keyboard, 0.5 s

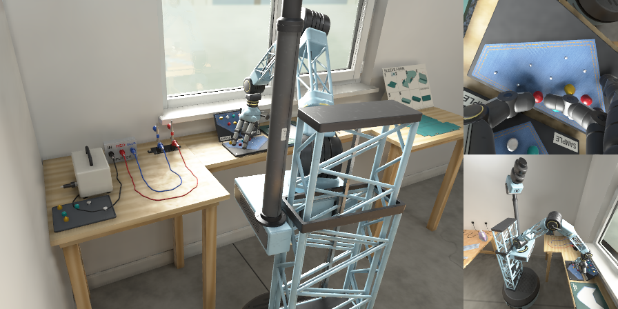R 113 747 1644, -4 100 -4, -53 -5 -85, 12, tips 0 -20 158, 30 98 175, 0 15 161, -30 98 175. Base. Camera 773, 1 46 89, 100 -3 0

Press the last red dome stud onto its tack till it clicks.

> a9 f4 s15 z9 index 0 25 -15 middle 0 3 -1 ring 0 27 -17
